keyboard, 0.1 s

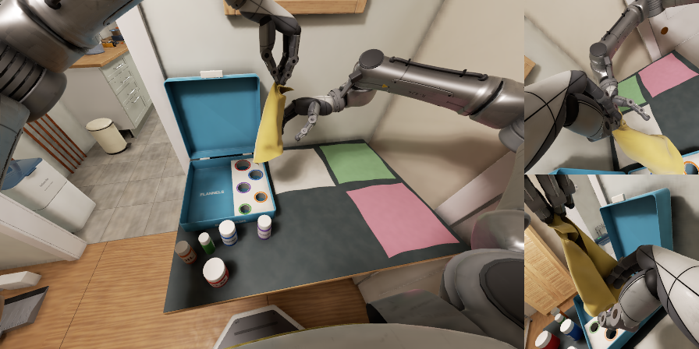R 78 280 445, -55 53 -65, -76 0 65, 49, tips 13 18 134, 25 84 135, 7 84 136, -11 84 131. L 37 134 437, 5 100 2, -95 5 -30, 0, tips 19 -50 132, 25 -58 135, 6 -58 135, -11 -54 131. Base. Head -12 46. Camera 543, 0 72 69, 100 0 0

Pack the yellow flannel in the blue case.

R> a3 f1 s2 q2
